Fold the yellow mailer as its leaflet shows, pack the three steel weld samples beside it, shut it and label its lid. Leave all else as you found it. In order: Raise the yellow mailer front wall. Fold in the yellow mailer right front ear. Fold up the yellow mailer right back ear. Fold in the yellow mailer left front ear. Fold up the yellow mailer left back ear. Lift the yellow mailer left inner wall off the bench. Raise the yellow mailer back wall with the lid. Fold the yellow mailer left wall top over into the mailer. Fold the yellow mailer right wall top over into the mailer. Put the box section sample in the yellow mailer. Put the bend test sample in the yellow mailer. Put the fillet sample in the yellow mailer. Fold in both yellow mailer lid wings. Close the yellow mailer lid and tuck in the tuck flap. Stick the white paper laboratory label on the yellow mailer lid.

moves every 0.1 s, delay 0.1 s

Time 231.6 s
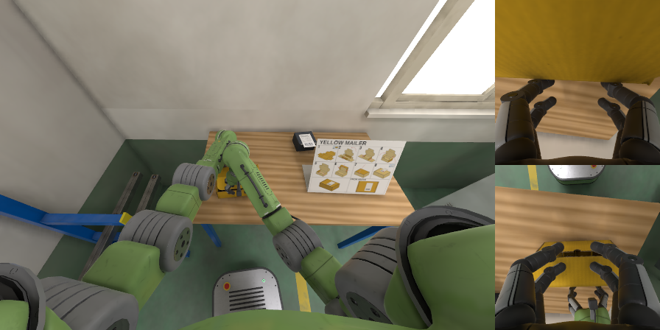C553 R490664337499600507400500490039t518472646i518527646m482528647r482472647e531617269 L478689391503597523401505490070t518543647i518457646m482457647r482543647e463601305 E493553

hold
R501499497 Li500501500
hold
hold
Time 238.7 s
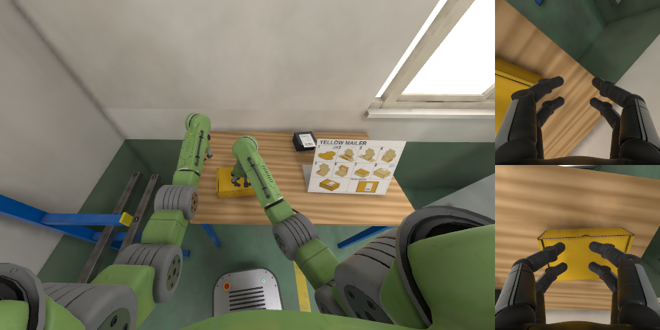C553 R498666348495599510401496489035t518474646i518526646m482526646r482475646e534620272 L440663388480594526443467575042t519529647i518471647m482471647r482529646e451610294 E493553

R538491498502499501500
R543493498502499501500
R547494498501500501500
R551496499501500501500
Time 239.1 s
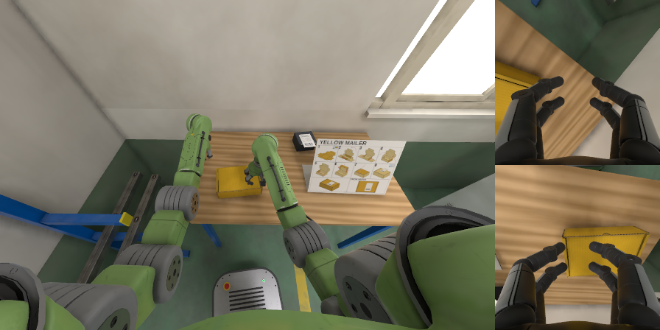C553 R515663348493599512401495488036t518474646i518526646m482526646r482475646e541621268 L440663388479594527444466575042t519529647i518471647m482471647r482529646e451610294 E493553

R549498499501500501500
R532499499
R512499498500500500500
hold
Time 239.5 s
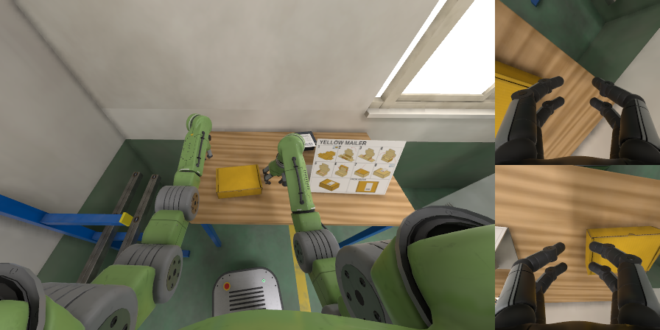C553 R531662348491599513401493488036t518474646i518526646m482526646r482475646e544622265 L440663388479594527444466575042t519529647i518471647m482471647r482529646e450610294 E493553

hold
hold
hold
hold
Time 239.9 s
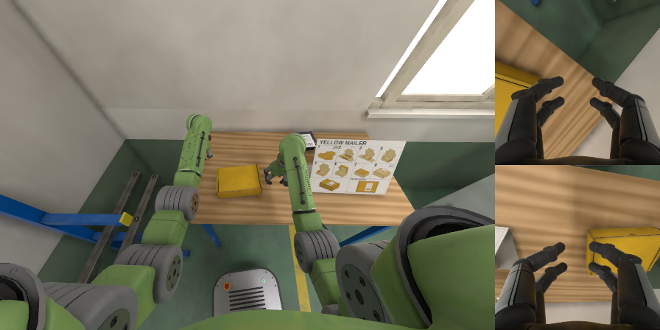C553 R531662348491599513401493488036t518474646i518526646m482526646r482475646e544622265 L440663388479594527444466575042t519529647i518471647m482471647r482529646e451610294 E493553

hold
hold
L499499498
hold
hold
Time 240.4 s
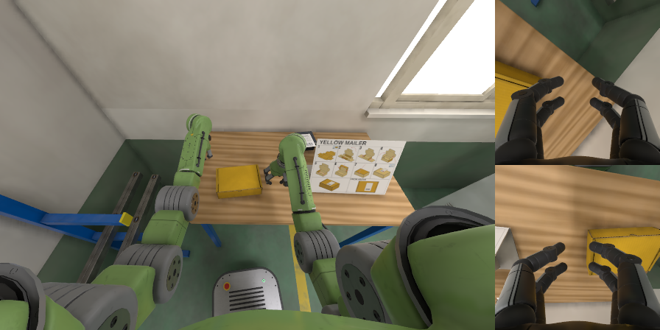C553 R531662348492599513401493488036t518474646i518526646m482526646r482475646e544622265 L440663388479594527444466575042t519529647i518471647m482471647r482529646e450610294 E493553

hold
B502498497
B506491488
L501499499 B512480475
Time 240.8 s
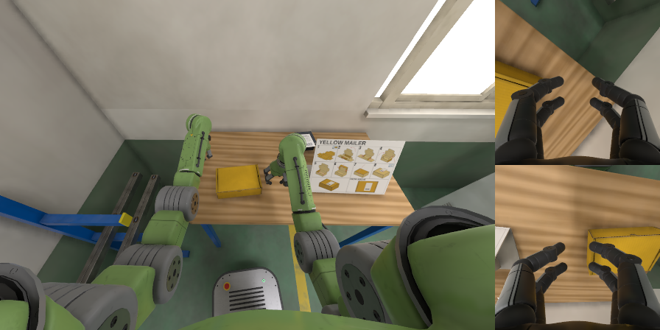C553 R532662348492599513401493488036t518474646i518526646m482526646r482475646e544622266 L440663388480594527444466575042t519529647i518471647m482471647r482529646e451610294 E493553

B518469462
B524459450
B528451440
B530446434
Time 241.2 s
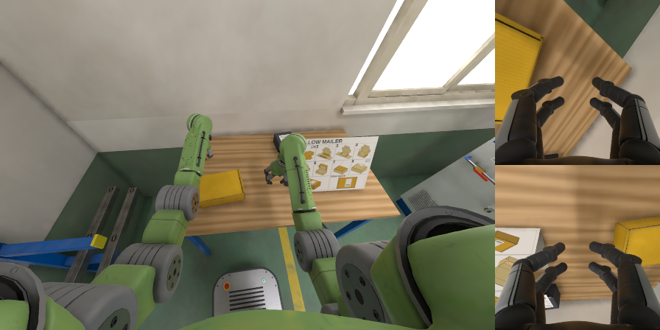C553 R533662348492599513401493488036t518474646i518526646m482526646r482475646e546622266 L441663389480594527444466575042t519529647i518471647m482471647r482529646e452610295 E493553

B532443430
B532442429
B531443430
B529447434
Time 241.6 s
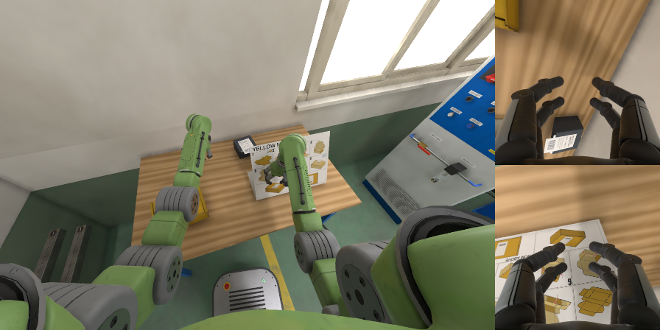C553 R531662347492599513401493488036t518474646i518526646m482526646r482475646e544621264 L440663387479594527444466575042t519529647i518471647m482471647r482529646e450610292 E493553

B527453441
B523461451
B517470463
B511480475
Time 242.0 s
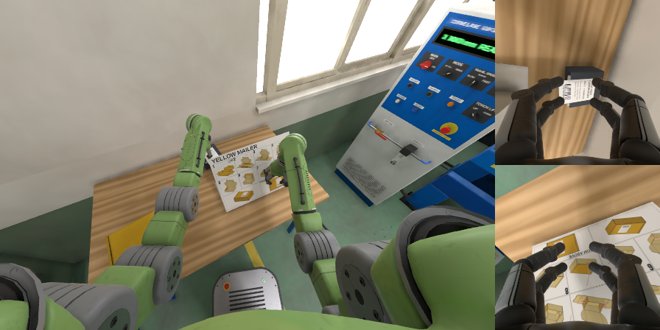C553 R530662347491599513401492488036t518474646i518526646m482526646r482475646e542621263 L439663387479594527444466575042t519529647i518471647m482471647r482529646e448610292 E493553

R495497496 B505491489
hold
hold
hold
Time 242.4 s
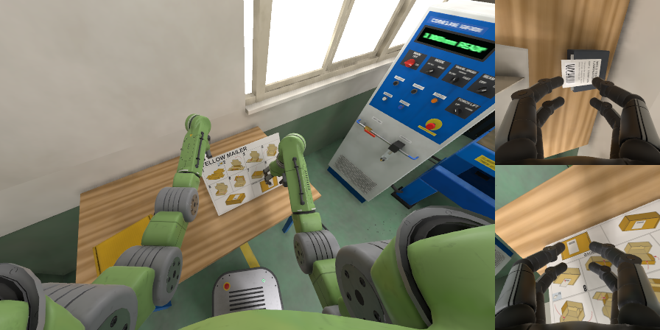C553 R530662347491599513401493488036t518474646i518526646m482526646r482475646e543621265 L439663387479594527444466575042t519529647i518471647m482471647r482529646e449611293 E493553

hold
hold
hold
hold
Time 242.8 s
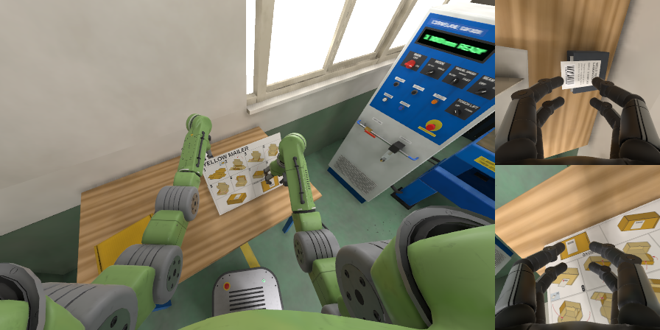C553 R531662348492599513401493488036t518474646i518526646m482526646r482475646e544621265 L440663388479594527444466575042t519529647i518471647m482471647r482529646e451610294 E493553

hold
hold
hold
L500520500
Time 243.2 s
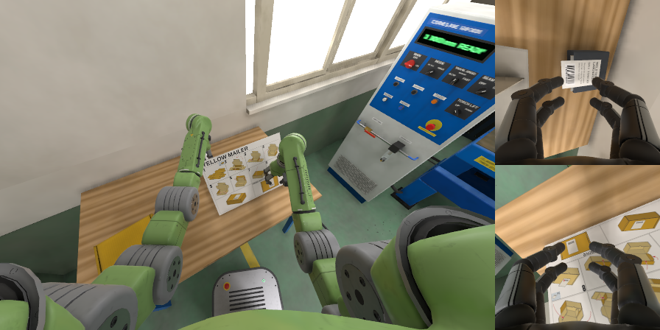C553 R531662348492599513401493488036t518474646i518526646m482526646r482475646e544621266 L440663388479594527444466575042t519529647i518471647m482471647r482529646e451610294 E493553

L500539501
L500544501500501500500
L499537501
L498531501
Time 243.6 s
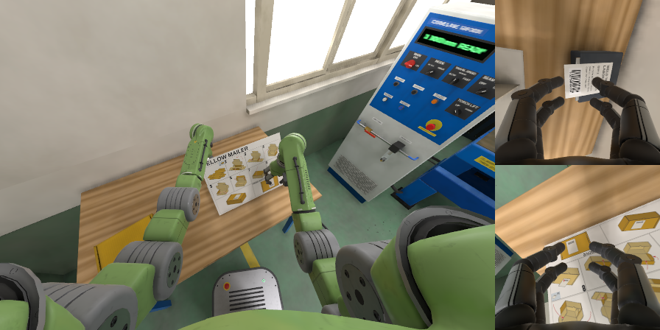C553 R531662348492599513401493488036t518474646i518526646m482526646r482475646e544621265 L440679389480594527444466576042t519529647i518471647m482471647r482529646e450613294 E493553

L496525502
L493514507
L492505510t500497500i500502500m500503500r500498500
Lt500496499i500506499m500505499r500495499
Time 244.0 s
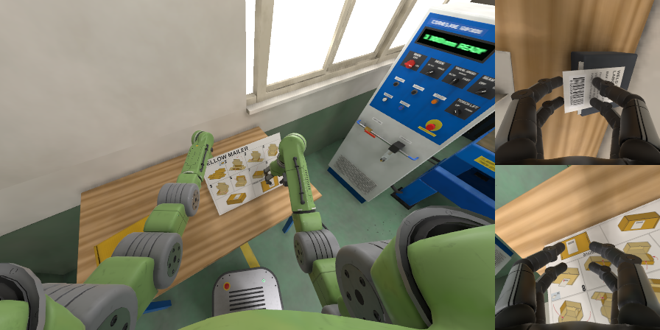C553 R531662348492599513401493488036t518474646i518526646m482526646r482475646e544621265 L438686392480594527444466576042t519529647i518471647m482471647r482529646e450612298 E493553

L499499500t500498500i500503500m500502500r500498500
L501498496t500498500i500503500m500503500r500498500
L501497496t500492498i500511497m500511497r500490498
L501497496t500498500i500502500m500502500r500499500
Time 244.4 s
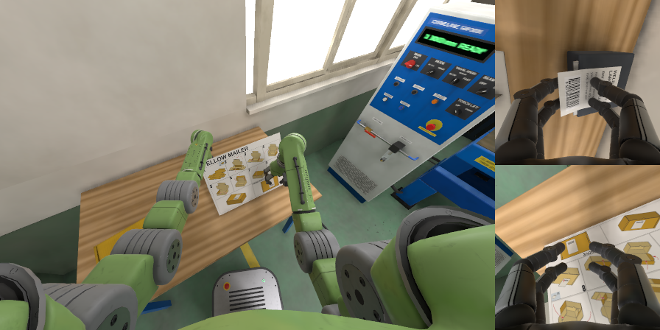C553 R531662348492599513401493488036t518474646i518526646m482526646r482475646e544621265 L437686392480594527444466576031t519524646i518477646m482477646r482524646e449611299 E493553

L502497497t500496501i500504501m500504501r500497501
L502498497t500498501i500501501m500501501r500498501
L501499496t500496501i500504501m500504501
L501498496t500495500i500504500m500505500r500495500
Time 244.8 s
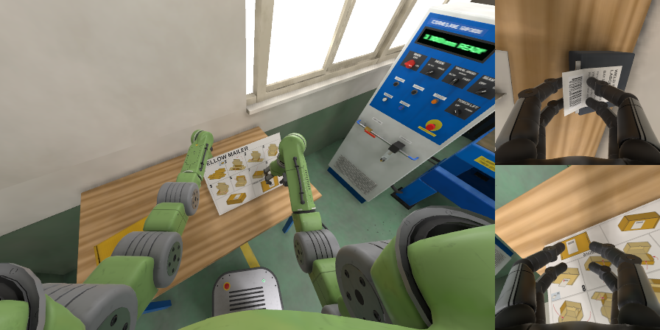C553 R531662348492599513401493488036t518474646i518526646m482526646r482475646e544621265 L438685391480594527444466576023t519520647i518481647m482481646r482520646e450612298 E493553

L501497497t500495500i500505500m500505500r500496500
L501496497t500495500i500504500m500505500r500496501
L501498497t500494500i500506500m500505500r500495500
L501498497m500504500r500495500
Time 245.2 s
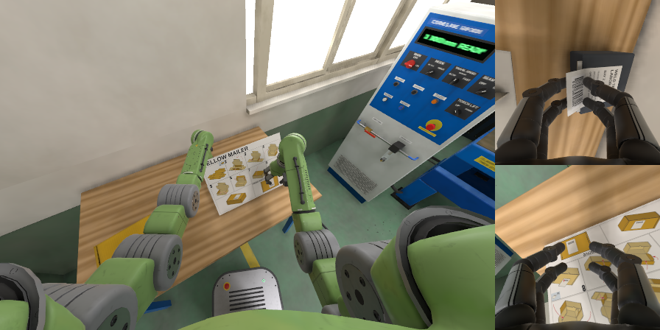C553 R531662348492599513401493488036t518474646i518526646m482526646r482475646e544621265 L439684391480594527444466576011t519513647i518486647m482486647r482516647e450613297 E493553

L501498497t500495500i500506500m500505500r500494500
L501498497t500494500i500506500m500505500r500495500
L501498498t500497500i500506500m500505500r500495500
L501498498t500500499i500506499m500506500r500494500
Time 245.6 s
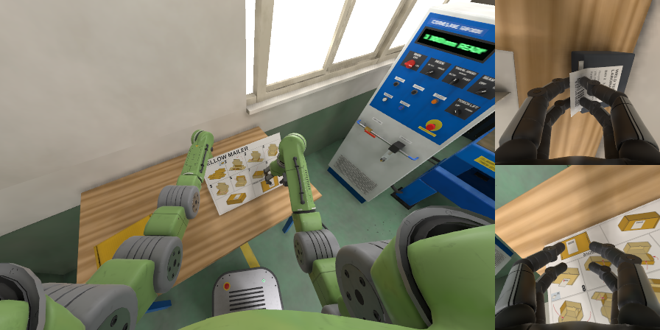C553 R531662348492599513401493488036t518474646i518526646m482526646r482475646e544621265 L439684390480594527444466576003t519509648i518491648m482491647r482510647e450613296 E493553

Lt500491496i500511495m500510496r500490496
L501496498t500480490i500524486m500523487r500476487
L501491497t500472484i500534476m500533476r500464475
L503484494t500472482i500535474m500533475r500463473
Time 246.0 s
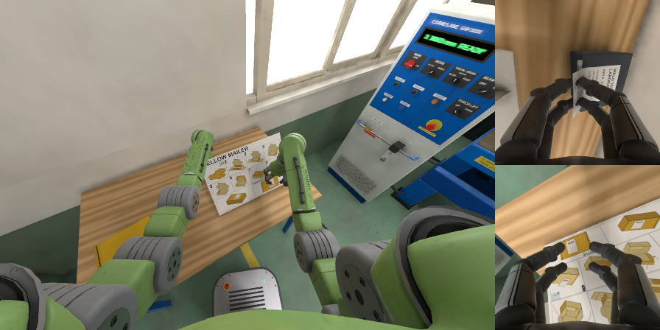C553 R531662348492599513401493488036t518474646i518526646m482526646r482475646e544621265 L439682390480594528444466576000t519506646i518496645m482496645r482507646e450613295 E493553

L503476494t499473483i500533477m500532477r500466476
L503470495m500530479
L503468495
L503467495
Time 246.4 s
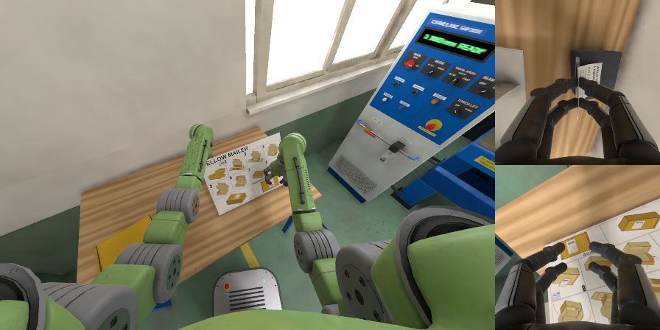C553 R531662348492599513401493488036t518474646i518526646m482526646r482475646e544621266 L440671388480594528445466576000t518506646i518496645m482497644r482506645e450613293 E493553

L503467495
L501467496
L500468498
L499469499
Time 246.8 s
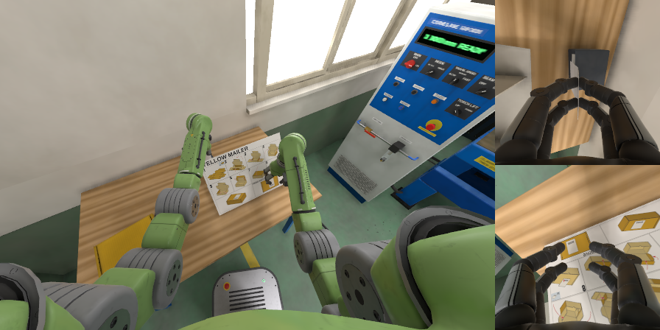C553 R531662348492599513401493488036t518474646i518526646m482526646r482475646e544621265 L441657387480594528445466576000t518506646i518496645m482497644r482506645e451609292 E493553

L500471499
L500481499
hold
L499499499
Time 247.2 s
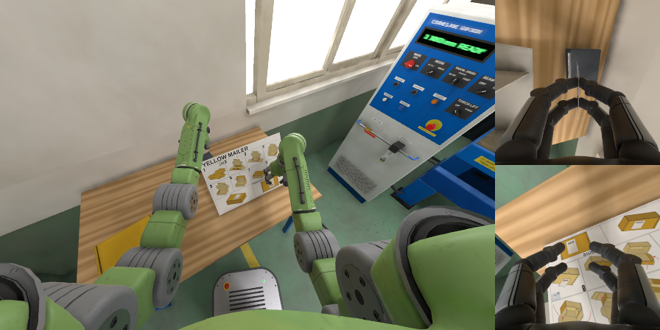C553 R531662348492599513401493488036t518474646i518526646m482526646r482475646e544621266 L441650387480594528444466576000t518506646i518496645m482497644r482506645e451606294 E493553

hold
hold
hold
Lt500474483i500532478m500530480r500465475
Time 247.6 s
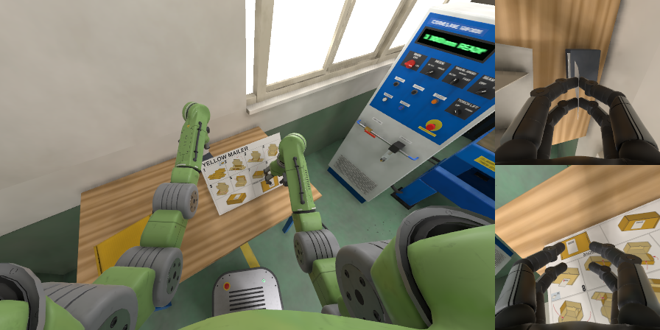C553 R531662348492599513401493488036t518474646i518526646m482526646r482475646e544621265 L441650387480594527444466576000t518506646i518496645m482497644r482506645e451606294 E493553

hold
hold
B499502500
B496507501
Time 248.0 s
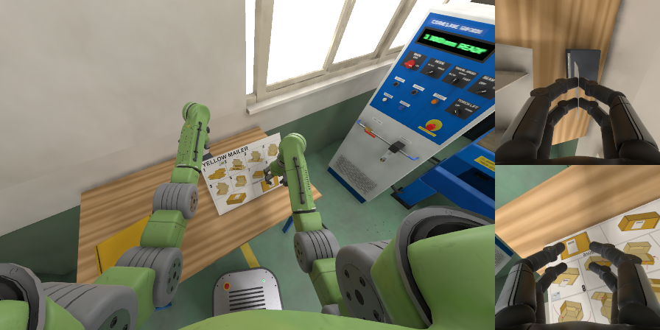C553 R531662348492599513401493488036t518474646i518526646m482526646r482475646e544621265 L441650387480594527444466576000t519506646i518496645m482496644r482506645e451606294 E493553

B491516502
B485525503
B480533504
B475540506
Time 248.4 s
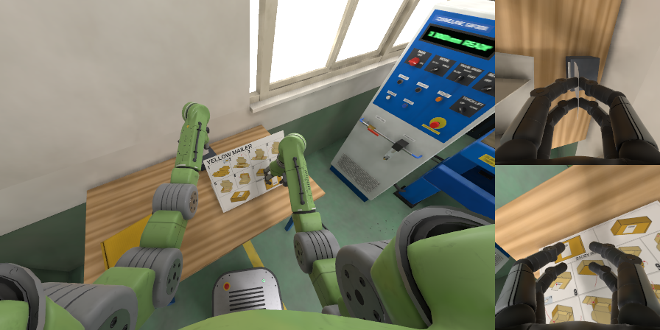C553 R530662347491599513401493488036t518474646i518526646m482526646r482475646e542621264 L440650386479594527445466576000t519506646i518496645m482496644r482506645e449606292 E493553

B472547507
B469551507
B466556507
B464558508
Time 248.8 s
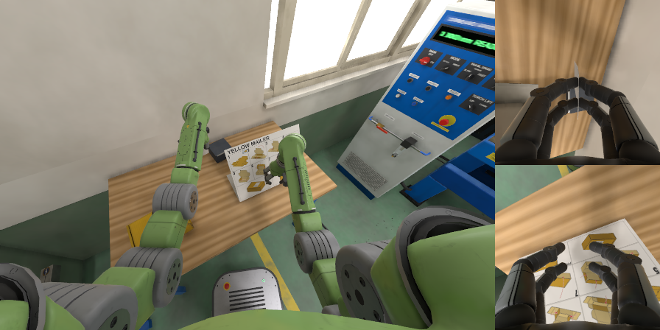C553 R531662347492599513401493488036t518474646i518526646m482526646r482475646e544621265 L441650387480594527444466576000t519506646i518496645m482496644r482506645e451606293 E493553

B463560508
B463561508
Li500532479m500529481r500465474 B464561508
B465558508
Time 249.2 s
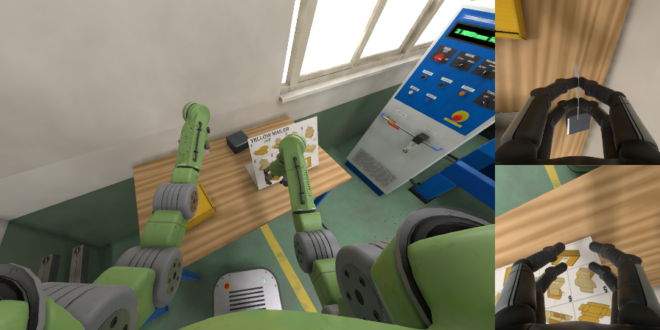C553 R531662348492599513401493488036t518474646i518526646m482526646r482475646e544622266 L441650387480594527444466576000t519506646i518496645m482496644r482506645e451606294 E493553

B467555507
B469550507
B473545506
B477538505
